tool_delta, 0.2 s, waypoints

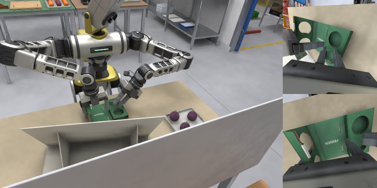R -164 685 742, 11 99 6, 90 -12 41, 94. L -67 669 788, -60 74 -29, 67 67 31, 23. Base. Camera 712, 4 61 79, 100 -7 0

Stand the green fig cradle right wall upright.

R499509486464500500498 L501504508499500500501 B500500500
